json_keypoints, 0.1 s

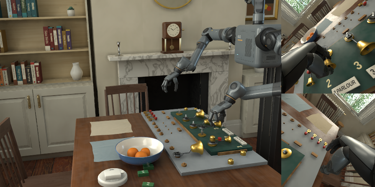R 506 -322 182, -1 0 -100, 100 5 -1, 54, tips 17 11 123, 27 82 125, 6 82 125, -13 40 67. L 377 201 100, -1 1 -100, -100 -4 1, 26, tips 17 -28 123, 26 -70 124, 6 -70 124, -13 -42 57. Base. Camera 1011 1602 654, -14 -96 -24, -99 15 -3
{"right": {"points": [507.0, -322.4, 302.2, 469.1, -324.2, 182.4, 543.3, -320.7, 181.9], "thumb": [17.3, 11.4, 123.5], "index": [26.8, 81.9, 124.6], "middle": [5.6, 82.3, 124.5], "ring": [-13.1, 40.2, 66.6]}, "left": {"points": [378.7, 200.3, 219.6, 354.3, 200.3, 99.9, 400.3, 202.0, 99.4], "thumb": [16.6, -27.8, 123.1], "index": [25.6, -70.1, 124.5], "middle": [5.6, -70.5, 124.0], "ring": [-13.5, -42.2, 57.2]}, "base": [0.0, 0.0, 0.000]}

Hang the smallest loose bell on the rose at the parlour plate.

{"right": {"points": [507.1, -322.5, 302.0, 469.3, -324.3, 182.2, 543.3, -320.8, 181.7], "thumb": [17.3, 11.1, 123.5], "index": [27.1, 82.1, 124.6], "middle": [5.6, 82.3, 124.6], "ring": [-13.2, 40.4, 66.4]}, "left": {"points": [379.9, 199.8, 209.5, 362.5, 200.1, 89.8, 394.1, 201.3, 89.4], "thumb": [19.1, -47.2, 116.6], "index": [24.7, -59.4, 121.7], "middle": [5.6, -61.3, 120.7], "ring": [-13.3, -41.4, 57.8]}}
